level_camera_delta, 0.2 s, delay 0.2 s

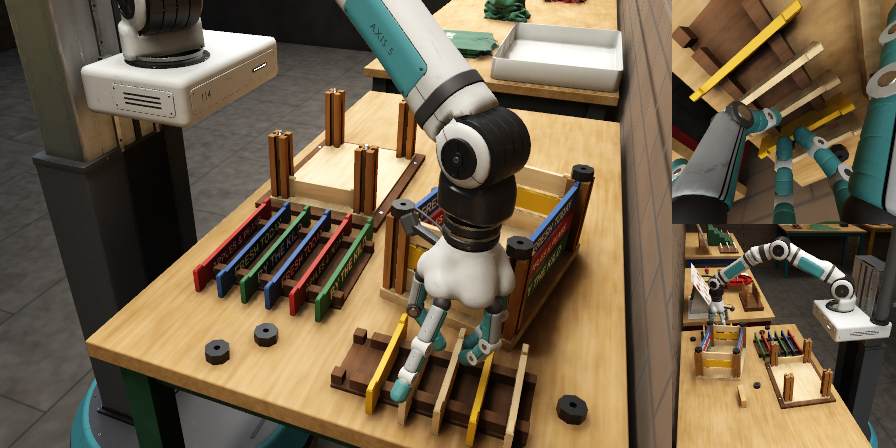R 143 479 528, 0 100 0, 93 0 -38, 20, tips 0 -18 146, 113 -37 129, 11 15 147, -10 15 146, -111 -36 131. Base. Camera 558, 0 51 86, 100 0 0

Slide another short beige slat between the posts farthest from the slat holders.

R500512500500500500501t500500500i500500500m500500500r500500500l498499498
